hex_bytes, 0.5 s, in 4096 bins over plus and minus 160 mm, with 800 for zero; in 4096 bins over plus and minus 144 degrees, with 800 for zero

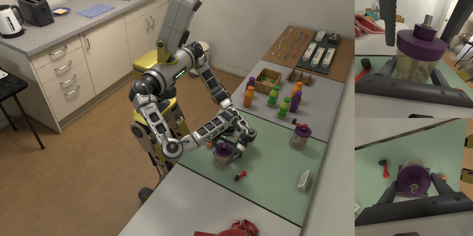R 222 961 821, 0 100 0, -84 0 55, 85. L 215 1026 816, -79 17 -59, -60 0 80, 79. Base. Camera 1079, 0 68 74, 100 0 0

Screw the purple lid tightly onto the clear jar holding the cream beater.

80680B7F77FF80174E257800800800800800800606800800800
